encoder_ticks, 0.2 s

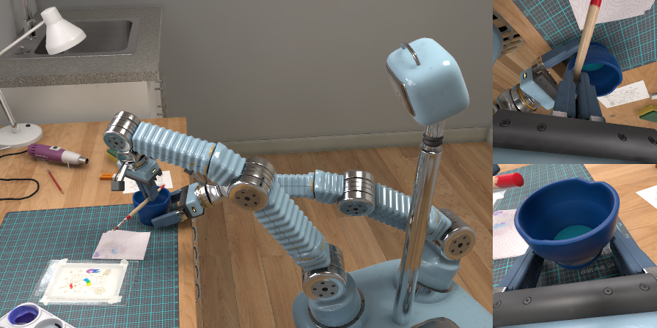R joints -84 74 -39 50 60 19 146, 364 550 24, 37 85 -39, 92 -40 1, 90. L joints 63 8 14 52 5 109 -106, 315 581 122, 21 -26 -94, 82 57 3, 8. Torso joints 234. Camera -893 825 902, 80 -34 -50, -39 -92 0
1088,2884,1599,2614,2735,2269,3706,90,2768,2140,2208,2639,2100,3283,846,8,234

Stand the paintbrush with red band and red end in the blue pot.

1089,2885,1598,2613,2735,2271,3707,88,2697,2170,2237,2582,2123,3295,988,0,233
